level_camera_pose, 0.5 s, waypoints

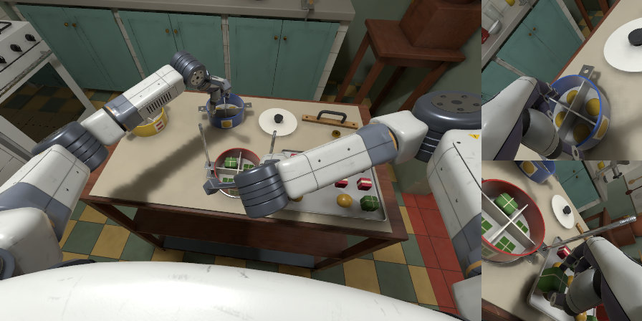R 89 479 251, 30 95 0, 13 -5 99, 20, tips 15 23 124, 15 70 125, 7 45 62, -10 42 56, -22 42 51. L -73 510 583, 0 100 0, -47 0 -88, 61, tips 15 5 125, 15 -99 125, 6 -44 74, -10 -40 66, -21 -39 59. Base. Head 7 56. Camera 603, 0 83 56, 100 0 0
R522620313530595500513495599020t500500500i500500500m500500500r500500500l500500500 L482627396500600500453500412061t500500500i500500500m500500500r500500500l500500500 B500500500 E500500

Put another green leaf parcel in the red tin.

R506619327530595500513496599004t500509498i500491498m500499501r500499501 Li500501500 E501500
